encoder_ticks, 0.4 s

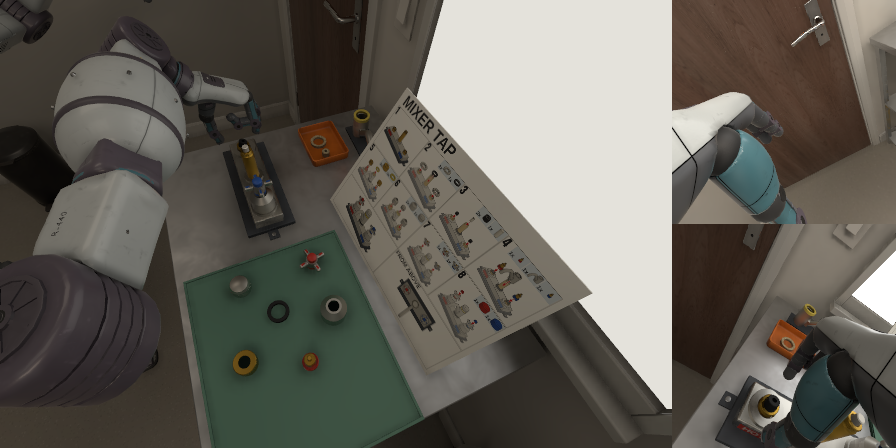R joints 139 35 -93 117 62 -85 86, 728 -8 101, 3 1 -100, 100 -4 3, 43, tips 22 12 153, 22 97 155, 8 54 93. L joints 91 67 -19 108 69 -97 24, 706 475 205, 0 0 -100, -100 0 0, 119, tips 22 14 152, 30 -130 154, 6 -130 154. Torso joints 276. Base. Camera 691 -611 618, 23 47 -85, 91 -41 2
3629,2446,985,3375,2756,1084,3026,43,22,12,153,22,97,155,8,54,93,3084,2808,1830,3277,2833,947,2324,119,22,14,152,30,-130,154,6,-130,154,276,0,0,2048

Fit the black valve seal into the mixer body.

3620,2446,981,3376,2745,1088,3030,22,21,28,153,23,86,155,8,54,92,3084,2808,1830,3277,2833,947,2324,119,22,14,152,30,-130,154,6,-130,154,276,0,0,2048
